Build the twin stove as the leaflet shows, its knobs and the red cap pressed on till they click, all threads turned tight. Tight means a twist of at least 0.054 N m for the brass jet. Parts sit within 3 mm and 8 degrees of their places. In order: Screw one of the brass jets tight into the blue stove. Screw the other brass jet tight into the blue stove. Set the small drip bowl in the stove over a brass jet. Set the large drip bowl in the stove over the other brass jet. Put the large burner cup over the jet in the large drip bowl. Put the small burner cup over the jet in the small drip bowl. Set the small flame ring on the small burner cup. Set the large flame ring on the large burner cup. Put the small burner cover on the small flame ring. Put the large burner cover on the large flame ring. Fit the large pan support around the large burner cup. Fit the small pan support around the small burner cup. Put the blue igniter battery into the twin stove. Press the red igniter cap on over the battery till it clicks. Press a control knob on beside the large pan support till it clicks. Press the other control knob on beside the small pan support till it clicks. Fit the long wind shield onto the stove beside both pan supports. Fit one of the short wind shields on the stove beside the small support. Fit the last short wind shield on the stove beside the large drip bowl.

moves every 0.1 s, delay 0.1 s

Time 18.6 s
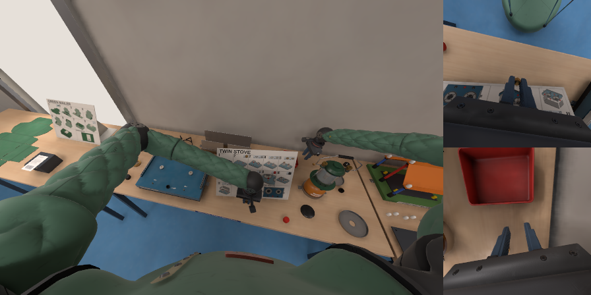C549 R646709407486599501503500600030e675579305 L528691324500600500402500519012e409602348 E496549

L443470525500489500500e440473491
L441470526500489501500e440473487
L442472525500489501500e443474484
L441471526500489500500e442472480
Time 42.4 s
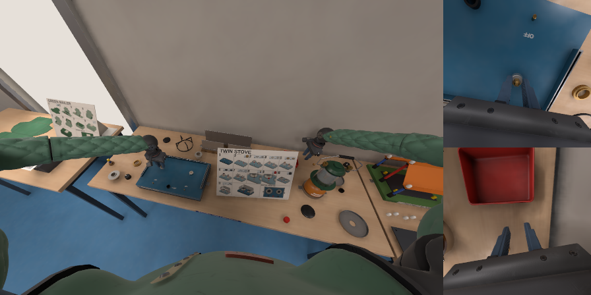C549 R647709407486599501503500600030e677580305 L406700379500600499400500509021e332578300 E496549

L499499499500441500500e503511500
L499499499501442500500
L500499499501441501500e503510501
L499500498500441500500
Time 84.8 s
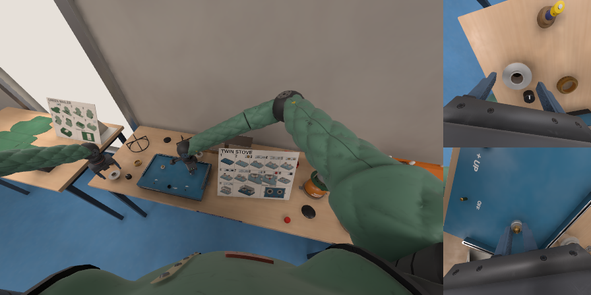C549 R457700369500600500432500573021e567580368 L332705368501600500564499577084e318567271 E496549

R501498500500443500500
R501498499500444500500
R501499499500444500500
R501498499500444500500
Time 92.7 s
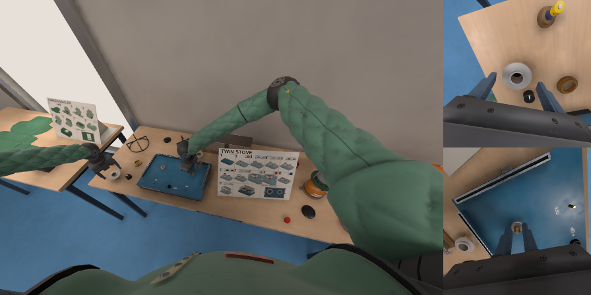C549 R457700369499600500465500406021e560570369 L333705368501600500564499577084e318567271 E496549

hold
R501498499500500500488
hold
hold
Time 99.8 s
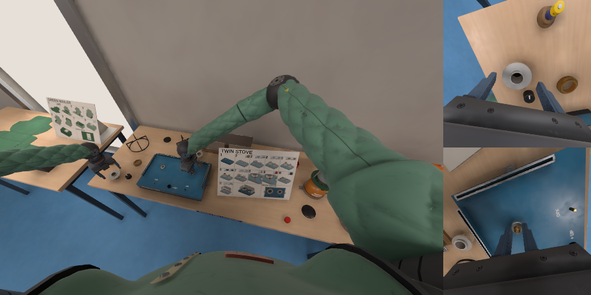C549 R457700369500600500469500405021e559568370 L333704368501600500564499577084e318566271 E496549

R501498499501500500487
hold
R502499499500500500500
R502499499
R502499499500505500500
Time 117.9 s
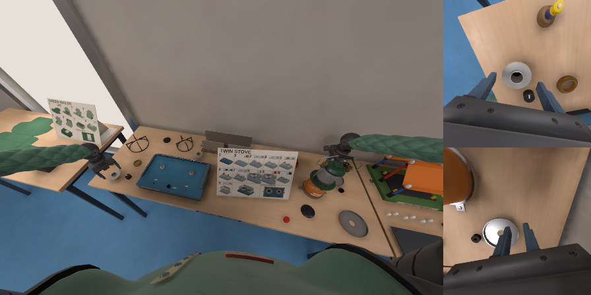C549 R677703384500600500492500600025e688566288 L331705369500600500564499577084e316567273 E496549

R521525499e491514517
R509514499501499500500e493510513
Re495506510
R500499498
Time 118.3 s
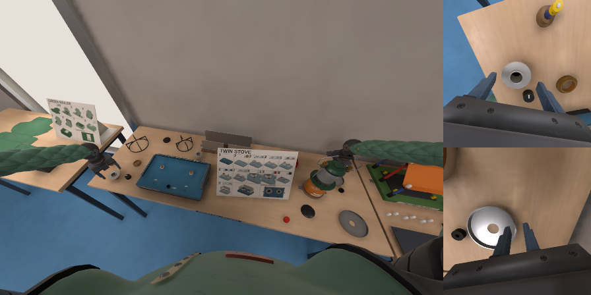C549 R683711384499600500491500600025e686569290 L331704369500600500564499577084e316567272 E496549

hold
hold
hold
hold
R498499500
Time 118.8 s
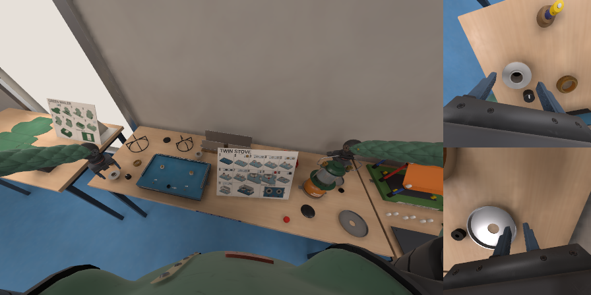C549 R683710384500600500491500600025e687569290 L331704369500600500564499577084e316567272 E496549

hold
hold
hold
R499504497
R499509496
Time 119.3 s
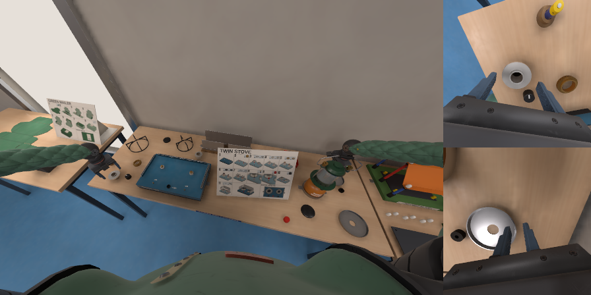C549 R682711385500600500491500600025e686569291 L331704369500600500564499577084e316567272 E496549

R499510497
R499507498
R499503499
hold
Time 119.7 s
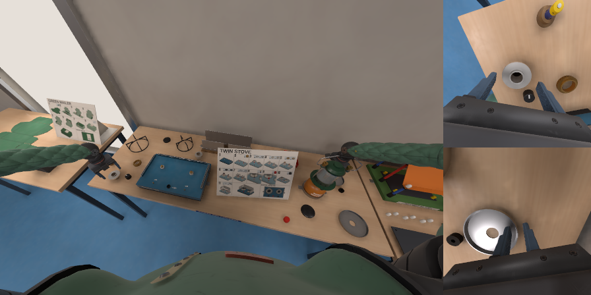C549 R682715384500600500491500600025e686571292 L331704369500600500564499577084e316567272 E496549

hold
hold
hold
R500498499500500500475
hold
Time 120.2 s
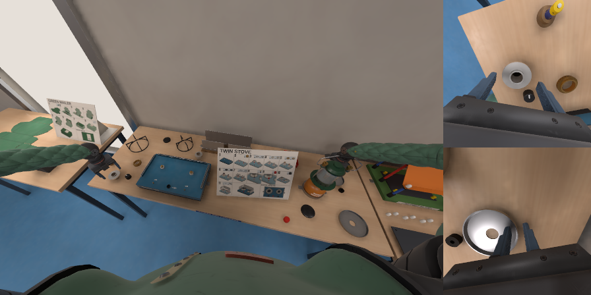C549 R682715384500600500491500600025e686571292 L331704369500600500564499577084e316567272 E496549

hold
hold
R499497499
R498491500
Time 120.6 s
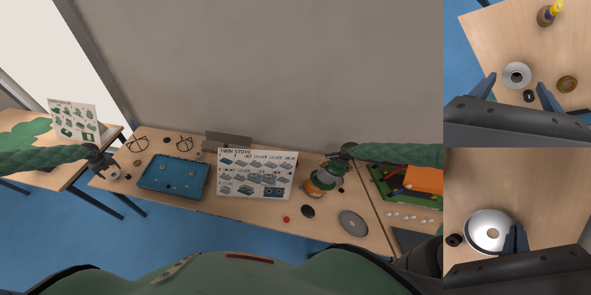C549 R682715384500600500491500600003e685571292 L331704369500600500564499577084e316567272 E496549

R495483503
R484473510500502500500
R472466518500504500500
R462460524500506500500
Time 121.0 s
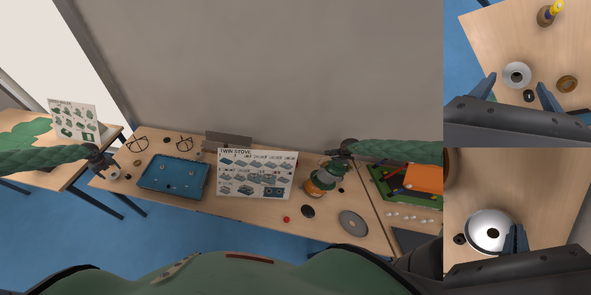C549 R676706388499600501493499600003e686568291 L330704369500600500564499577084e316567272 E496549

R456458526500507500500e492488520
R453459525500507500500
R451460523500507500500
R450461520499507500500
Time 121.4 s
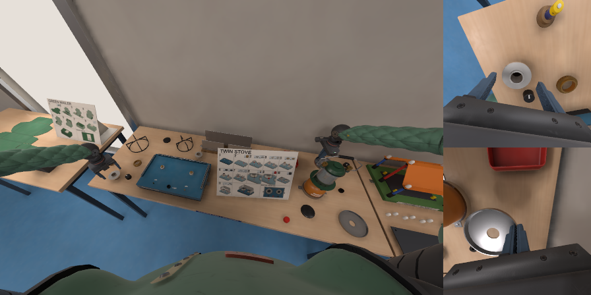C549 R660692397500600501502499600003e685564295 L331705369500600500564499577084e316567272 E496549

R450461518500507501500
R449461515500507501500e488490524
R447462513500507500500
R446462510500507500500
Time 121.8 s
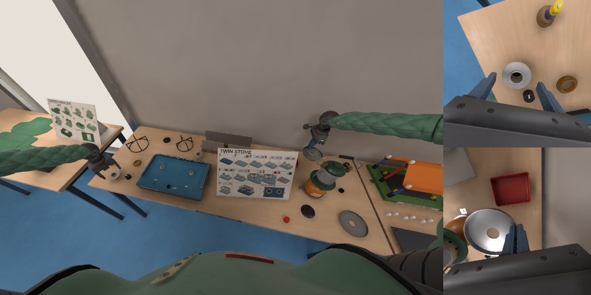C549 R636674405500600501514499599003e682558302 L331704369500600500564499577084e316567272 E496549

R445463507500508500500
R446463504500508500500e485488526
R445463501499507500500
R445463498499507501500
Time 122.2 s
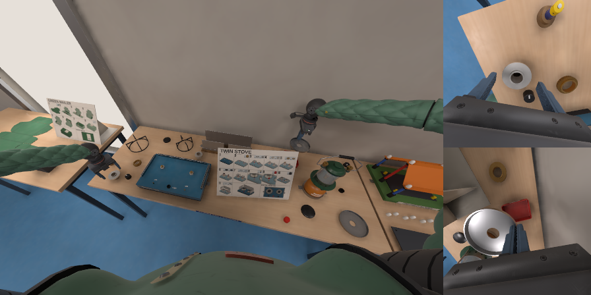C549 R613659407500600501525499597003e678553309 L331704369500600500564499577084e316567272 E496549

R444463495500507501500
R446463494500507500500e483488524
R446465492500507500500e479486528
R444467490500508500500e478486528
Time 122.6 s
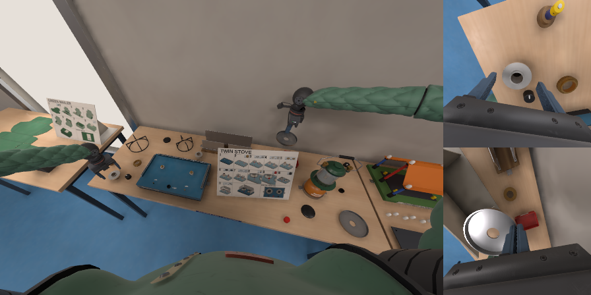C549 R590644405500600501535499594003e672547317 L331704369500600500564499577084e316567272 E496549

R443471487500508501500e476489529
R441479485499508501500
R438485484499508501500
R437494482500509500500e464498538
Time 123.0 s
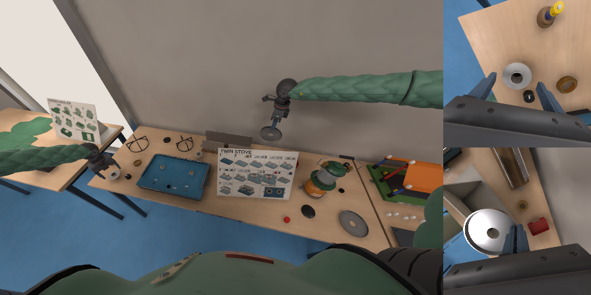C549 R565635400500600500546500589003e664543327 L331704369501600500564499577084e316567272 E496549

R438497481500509500500e463497537
R438499480500509500500e459499538
R438499480500509501500e459502536
R438500479500508501500e455502536
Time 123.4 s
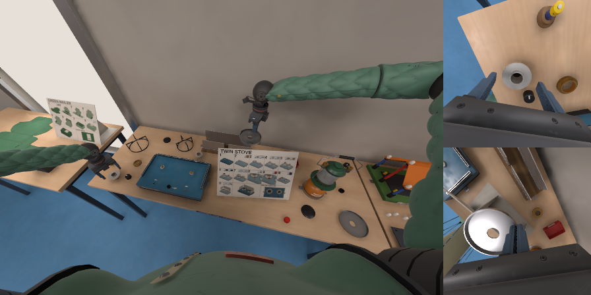C549 R543635393501600501556499583003e653542337 L331705369501600500564499577084e317567271 E496549

R438500479500508501500e453502535
R437500480500509501500e449504535
R437501481500509500500e446505534
R437502482500509500500e441506533
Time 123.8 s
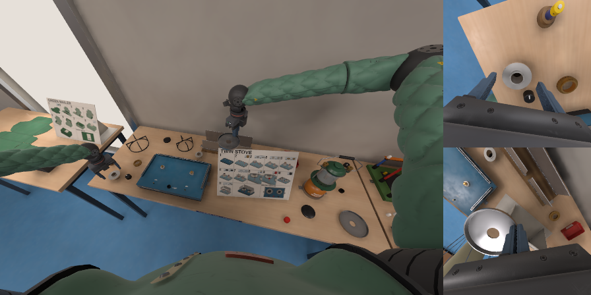C549 R513636384500600501567499575003e630542353 L331705369501600500564499577084e317567271 E496549

R439506484500508501500e442509529
R441516486500508501500e440516527
R447529488500508501500e443525523
R456541491500506501500e448532519
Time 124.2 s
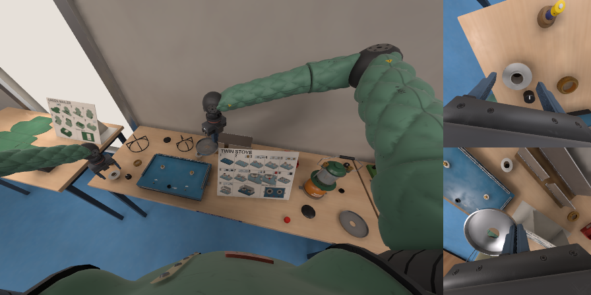C549 R489642378500600501575500566003e609546363 L332704369501600501564499577084e317567271 E496549

R464552493500505500500e452538515
R471555496500504501500e456539511
R475560496500504501500
R478561497501503501500
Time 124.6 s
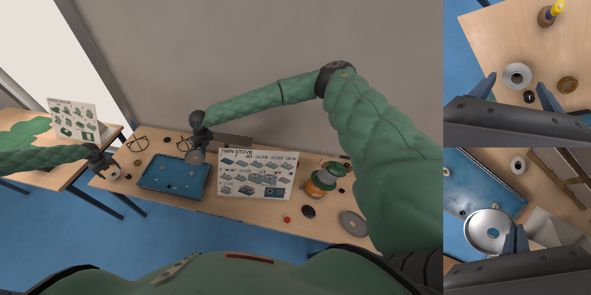C549 R477662376500600500579500562003e596556367 L332704368501600500564499577084e318566271 E496549

R483561498501502500500
R487559498501502500500
R490553499e475539497
R494538499e481528497
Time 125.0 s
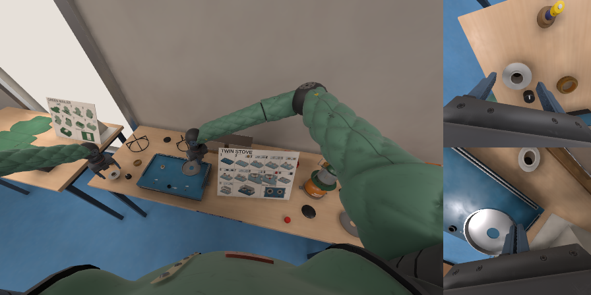C549 R469687375501600500581499559003e584574368 L332704368501600500564499577084e318566271 E496549

R500524500e487517498
R502511499e493513498
Re495507499
R501498499
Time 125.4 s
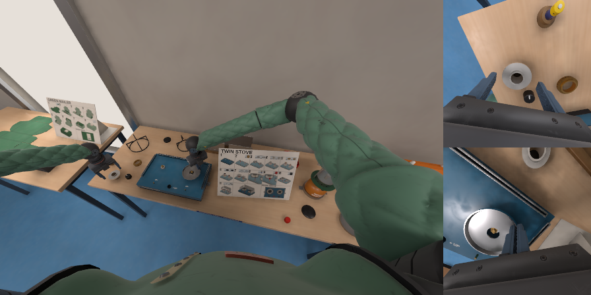C549 R468697375500600501581499559003e580582367 L332705368501600500564499577084e318567271 E496549

hold
hold
hold
R502498499
R503498498
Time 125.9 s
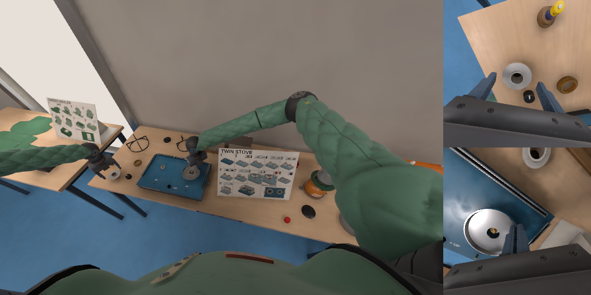C549 R468697375500600501581499559003e580582367 L332705368501600500564499577084e318567271 E496549

hold
hold
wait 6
R501499499
R501501501499500501500
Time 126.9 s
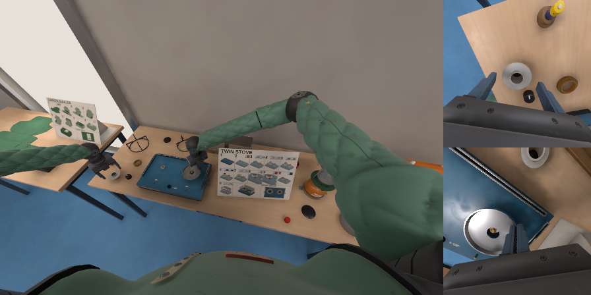C549 R468697375500600501581499558003e580581367 L332705368501600500564499577084e318567271 E496549

R500502502
R500503503
R500503502
R501503501
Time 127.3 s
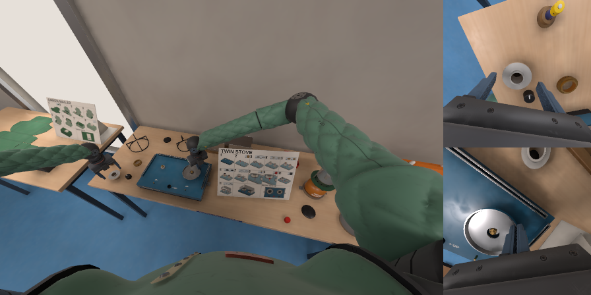C549 R468699376499600500581500559003e580583367 L332705368501600500564499577084e318567271 E496549

R501503500
R501503499
R501504499
R501504499
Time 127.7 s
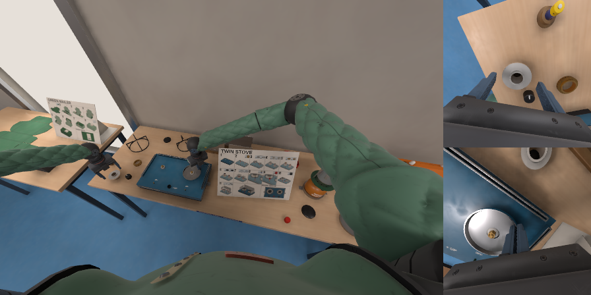C549 R468701377499600500581500558003e579584366 L332705368501600500564499577084e318567271 E496549

R501504499
R501503499
R501503499
hold
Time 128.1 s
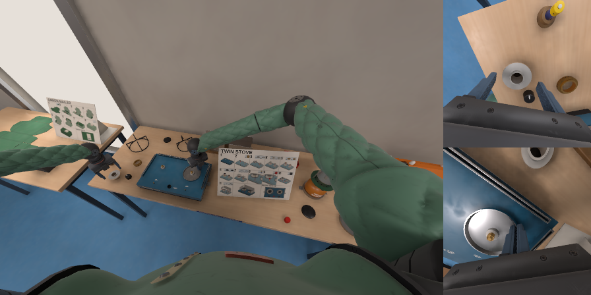C549 R468703377499600500581500558003e579585366 L332705368501600500564499577084e318567271 E496549

R501498499
hold
hold
hold
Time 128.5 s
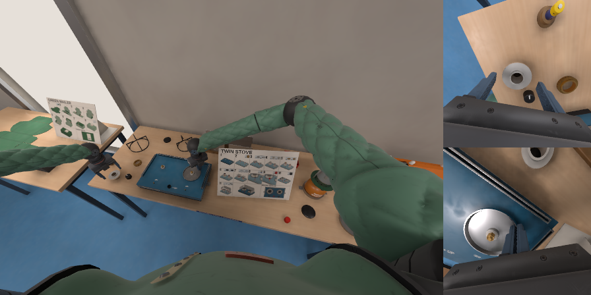C549 R468703377499600500581500558003e579585366 L332705369501600500564499577084e318567271 E496549

hold
hold
R501498499500500500521
hold
hold
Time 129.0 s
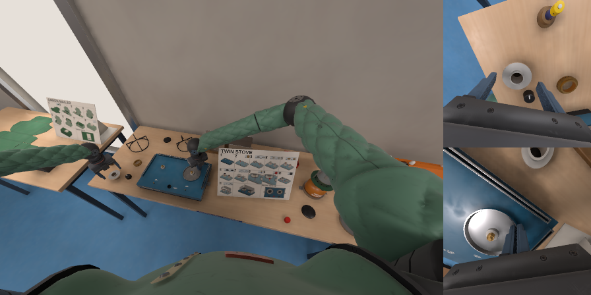C549 R468702377500600500581500558018e579585366 L332705368501600500564499577084e318567271 E496549

hold
R501496499
R502489499
R503476499
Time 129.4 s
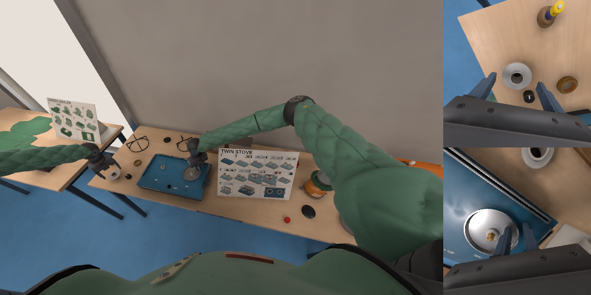C549 R468702377500600500581500558024e580585366 L332705368501600500564499577084e318567271 E496549

R506460497
R509447495
R512439493e515464504
R515435493
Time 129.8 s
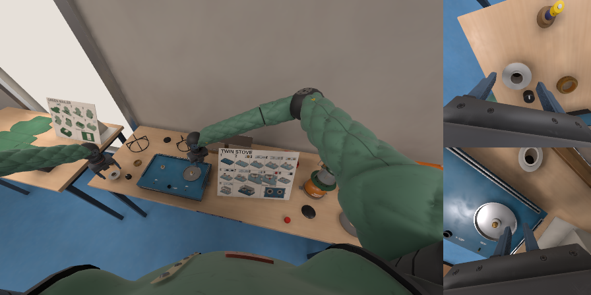C550 R471685376499600500581500558024e587572367 L332705368501600500564499577084e318567271 E496549

R519434492500501500500
R524436490
R528439487e529466494 Le504505509
R534442485499501500500e533465491
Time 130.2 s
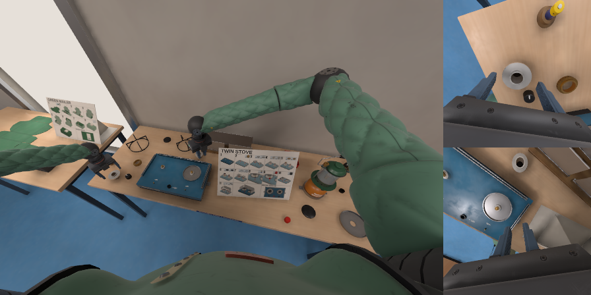C549 R478658373499600501582500558024e600556366 L332704368501600500564499577084e318567271 E496549

R541448482499502500500
R549459479
R557476476500502499500
R561490475500503499500e551495476
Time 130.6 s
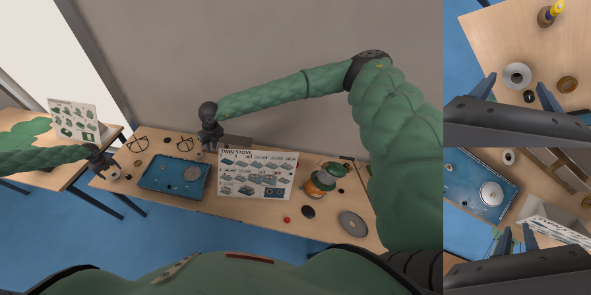C549 R496640365499600501583501556024e620546359 L332705368501600500564499577084e318567271 E496549

R563501474500503500500e555500471
R563507473499503500500e554504468 Le504505510
R563511473e554507465
R562510474500502499500e553507462
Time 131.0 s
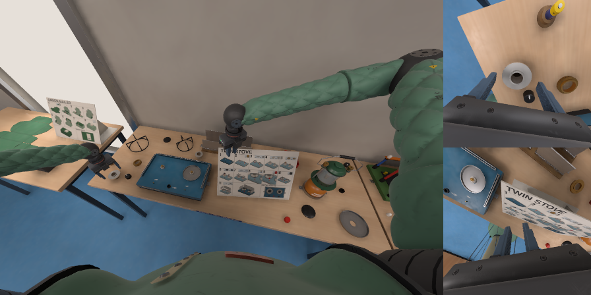C549 R517639357499600501585501553024e638545349 L332704369500600500564499577084e317567271 E496549

R561513473500503499500e550509459
R561512473e549509454
R563513473499502500500e550509447
R562513474500503500500e547511443
